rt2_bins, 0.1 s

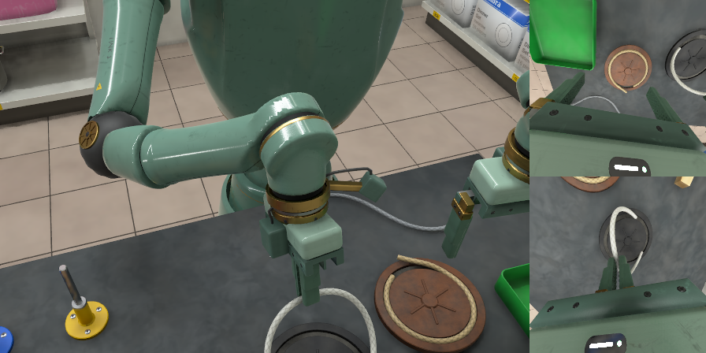R 557 -93 123, 26 7 -96, 94 21 27, 7. L 558 143 171, 0 0 -100, 0 -100 0, 110. Camera 891 -206 650, -71 13 -69, 18 98 0

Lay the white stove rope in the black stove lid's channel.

0 127 127 122 127 133 128 254 128 128 128 128 128 128 0
